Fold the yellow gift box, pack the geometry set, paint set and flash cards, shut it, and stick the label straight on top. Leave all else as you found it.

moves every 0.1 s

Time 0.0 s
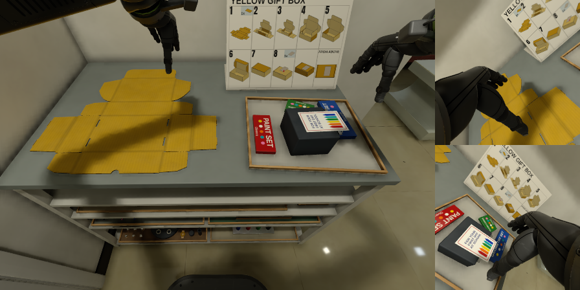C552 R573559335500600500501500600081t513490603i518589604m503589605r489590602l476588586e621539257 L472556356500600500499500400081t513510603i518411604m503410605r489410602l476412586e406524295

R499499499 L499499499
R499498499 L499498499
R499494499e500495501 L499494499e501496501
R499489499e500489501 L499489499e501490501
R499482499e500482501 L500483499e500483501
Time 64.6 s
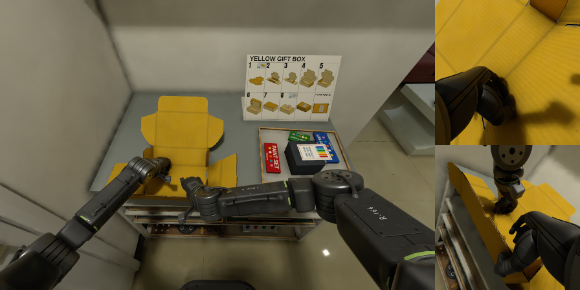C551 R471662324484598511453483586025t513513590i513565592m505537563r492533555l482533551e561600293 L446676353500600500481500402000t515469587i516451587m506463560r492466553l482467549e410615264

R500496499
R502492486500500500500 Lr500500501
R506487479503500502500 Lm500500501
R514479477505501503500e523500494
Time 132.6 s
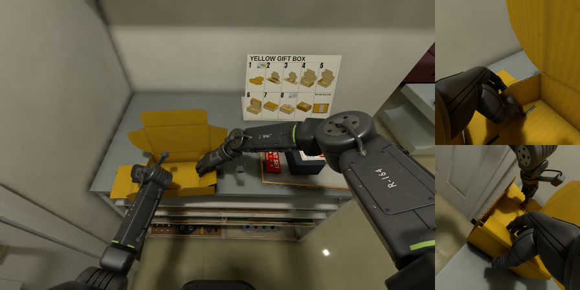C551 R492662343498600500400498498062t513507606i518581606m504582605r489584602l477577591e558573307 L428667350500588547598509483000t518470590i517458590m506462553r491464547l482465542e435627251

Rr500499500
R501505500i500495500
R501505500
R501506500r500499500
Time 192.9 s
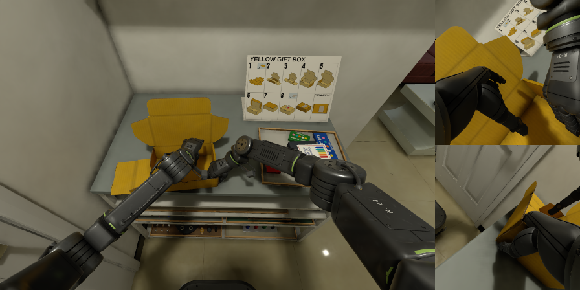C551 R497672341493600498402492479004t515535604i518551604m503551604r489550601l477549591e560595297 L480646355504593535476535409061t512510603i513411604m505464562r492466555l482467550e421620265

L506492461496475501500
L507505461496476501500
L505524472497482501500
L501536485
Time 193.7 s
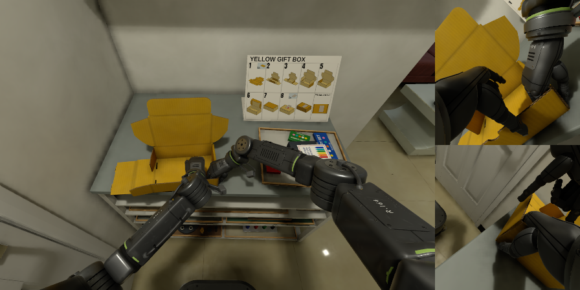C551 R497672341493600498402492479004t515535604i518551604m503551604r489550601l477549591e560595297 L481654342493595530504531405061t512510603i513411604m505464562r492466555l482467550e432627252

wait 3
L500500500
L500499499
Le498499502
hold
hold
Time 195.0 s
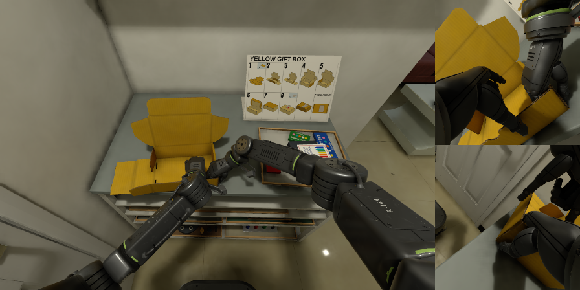C551 R497671341493600498402492479004t515535604i518551604m503551604r489550601l477549591e560595297 L481653341493595530504531405061t512510603i513411604m505464562r492466555l482467550e432627253

Re509512502 Le500517505
R501509498e509514502 L500500500e500518505
Re507513502 Le500517505
L499501500
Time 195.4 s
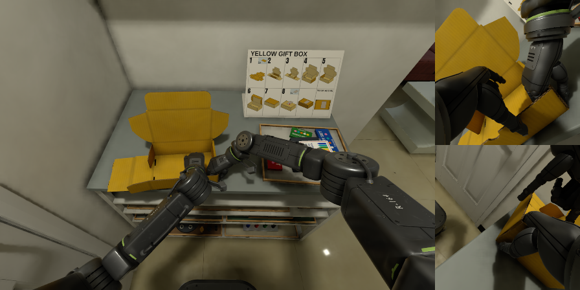C551 R497665341493600498402492479004t515535604i518551604m503551604r489550601l477549591e564591299 L481647341493595530504531405061t512510603i513411604m505464562r492466555l482467550e431626254

hold
hold
hold
R501509498497500500500
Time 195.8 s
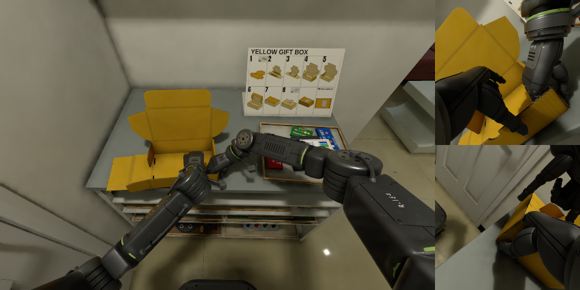C551 R497664341493600498402492479004t515535604i518551604m503551604r489550601l477549591e565590299 L481645341493595530504531405061t512510603i513411604m505464562r492466555l482467550e431626254

R501509499494500499500
R501508500492499499500
R500508500490499498500
R500508500490499498500 L500500501
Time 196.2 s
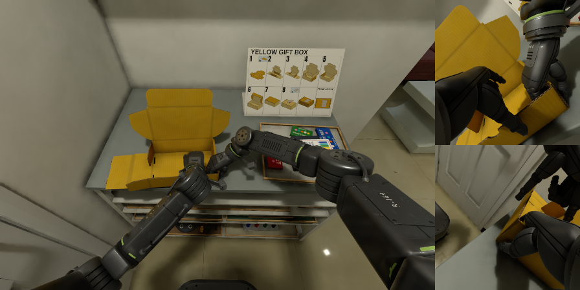C551 R497664341493599491403492479004t515535604i518552605m503551604r489550601l477549591e561591300 L481645341493595530504531405061t512510603i513411604m505464562r492466555l482467550e431626255

R500508500490500498500
R500508500492500499500
L500501501
R501508499
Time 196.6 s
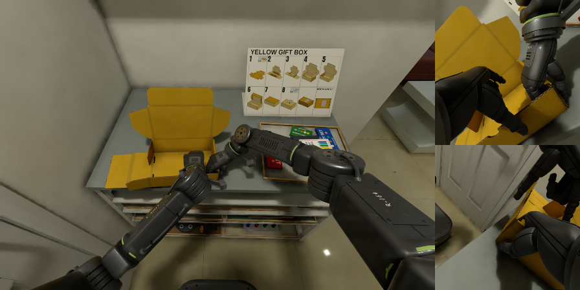C551 R497664342494599487403491478004t515535604i518552605m503551604r489550601l477549591e557591301 L481645342493595531504531405061t512510603i513411604m505464562r492466555l482467550e431626255

hold
R501508499494501499500
hold
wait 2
L499501503
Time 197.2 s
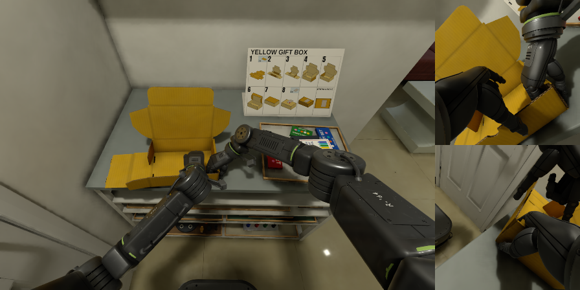C551 R497664342493599487403491479004t515535604i518552605m503551604r489550601l477549591e558591301 L481645342493595531504531405061t512510603i513411604m505464562r492466555l482467550e431626255

L499501506
R500509499 L499501508
R500510499493500498500 L499501508
R501510499492500498500 L499501507
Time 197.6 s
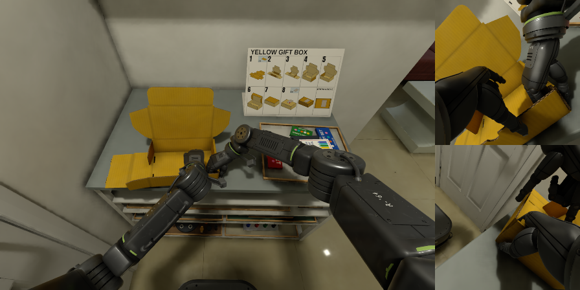C551 R497664342494599487403491479004t515535604i518552605m503551604r489550601l477549591e557591301 L481645343493595530504531405061t512510603i513411604m505464562r492466555l482467550e432626256

R501511499 L498501506
R501512499491500498500 L498501506
R501513499 L499501506
R501513499491501498500 L499502506
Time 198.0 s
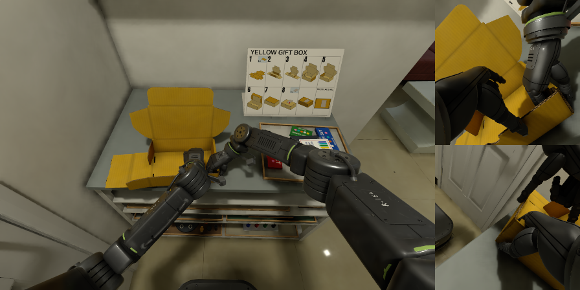C551 R496664343494599485403491478004t515535604i518552605m503551603r489550601l477549591e555591302 L481645345493595531504531405061t512511603i513411604m505464562r492466555l482467550e432626258

R501514498490501498500 L499502506
hold
R501514498
hold
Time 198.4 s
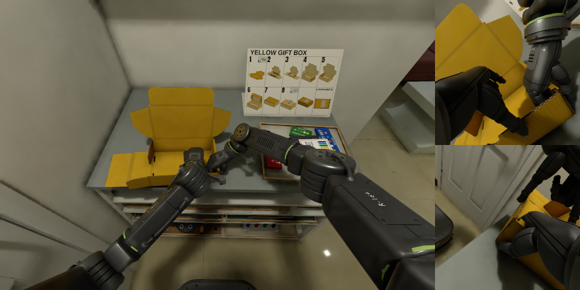C551 R497664343494599484403491479004t515535604i518551605m503551603r489550601l477549591e553591302 L481645346493595531504531405062t513512603i513411604m505464562r492466555l482467550e432626259

L499503505t500498501
hold
hold
hold
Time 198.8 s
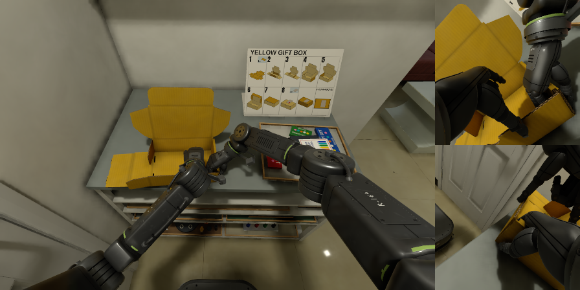C551 R496664343494599484403491478004t515534604i518551605m503550603r489549601l477549591e552591302 L481645346493595531504531405062t512512603i513411604m505464562r492466555l482467550e432626259

Lt501497501
Rt501526487i499489496l500501500
Rt504537475i499482491m500493497r501498500l501500500 Lt501496501
R502514497t505540471i498479490m500492497r501497499l500499500
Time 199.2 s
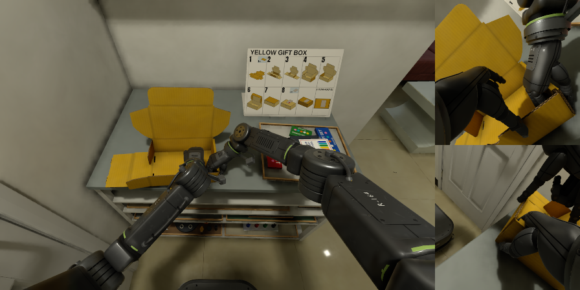C551 R496664343494599484403491478003t516535604i520551605m503550603r490549601l477550591e552591302 L481645346493595531504531405062t513512603i513411604m505464562r492466555l482467550e432626259

Rt505540470
R502514495t504541470 Lt501495502
Rm501492497
Lt500496502
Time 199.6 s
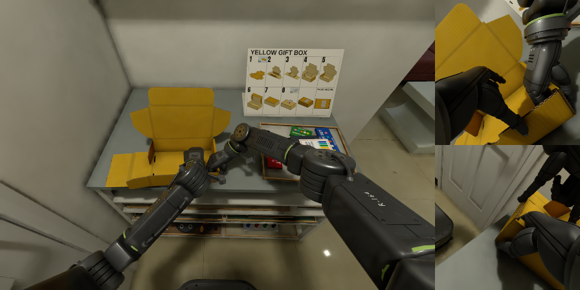C551 R496664343494599484403491478003t517535604i521551605m503550603r490549601l477548591e553591302 L481645346493595531504531405061t513511603i513411604m505464562r492466555l482467550e432626259

hold
Lt500496501
hold
hold
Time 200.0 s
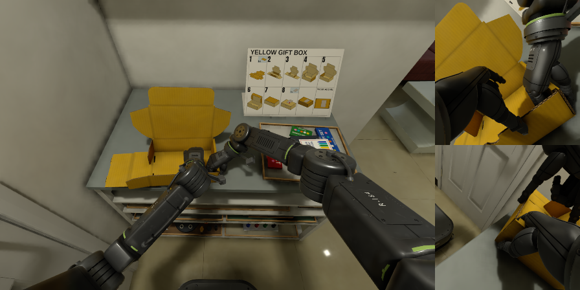C551 R496664343494599484403491479003t517535604i521551605m504550603r490549601l477548591e553591302 L481645346493595531504531405060t513510603i513411604m505464562r492466555l482467550e432626258

hold
R501506497495500499500 L494485496t500498501
R502500498498500499500 L487471489500499498500e500506488
R511499495499501498500 L470469482500497494500e495509471
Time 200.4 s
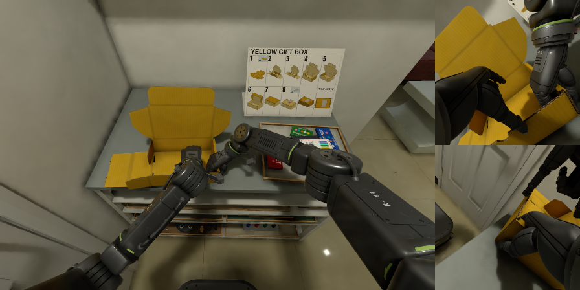C552 R497663341494599486403491478003t517536604i521551605m504550603r490550601l477549591e556591300 L479639343494595531505531405058t513508604i513411604m505464562r492466555l482467550e431625256

R521499490498503496500 L453480478501496491500t500501500e487508457
R531499486498505494500 L440489475502495489500t500502499
R534499483498505494500e537490496 L435494474502494489500t500503499
R535500483498505494500 L434495474502494488500
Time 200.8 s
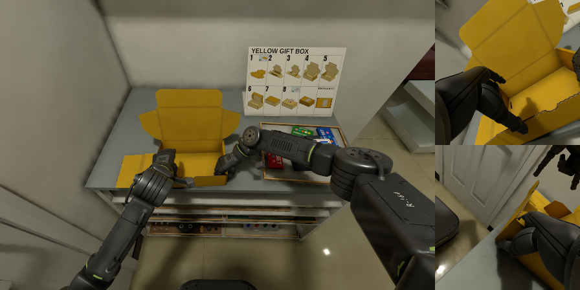C552 R506663337500599487402498482003t517536604i521552605m504551604r490550601l477549591e569588298 L460635335504595532514531406060t513510603i513411604m505464562r492466555l482467550e424627241

R535500485498505495500 L438497477502494489500
R535500486498505497500 L456498484502496492500
R533501486498505499500 L477499491501498496500
R524501490
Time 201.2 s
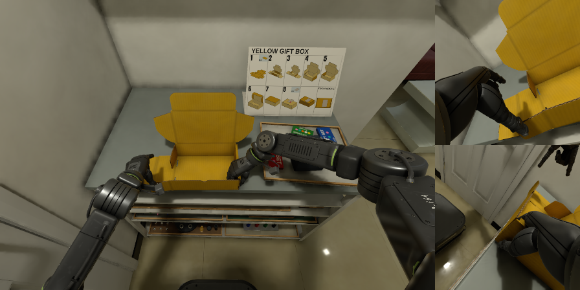C552 R517662333503599486401501487003t517536604i521552605m504551604r490550601l477549591e581585295 L447634330512593534520531407061t513511603i513411604m505464562r492466555l482467550e412623230

R514501494
hold
hold
hold
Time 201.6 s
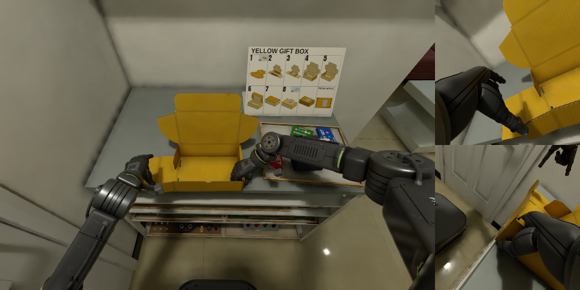C552 R520663332503599486401501488003t517536604i521552605m504551604r490550601l477549591e584585294 L446634330512594533521531407061t513511603i513411604m505464562r492466555l482467550e412622229

hold
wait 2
Rt503538471i496477488m500490495r500496499l500501500 L501499498
hold
hold
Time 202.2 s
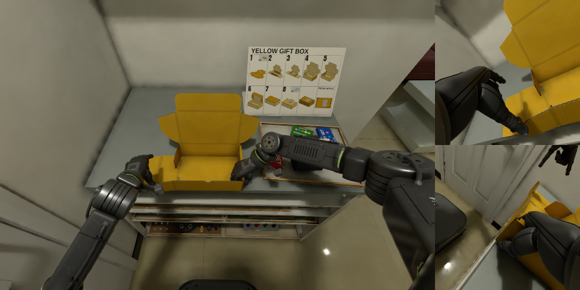C552 R520663332503599486401501488002t516537603i518552605m503551604r490550601l477549591e584585294 L447634330512594533521531407061t513511603i513411604m505464562r492466555l482467550e412622229

hold
Rt504537472r500495498l501499500 L500500499
hold
hold
B501497503
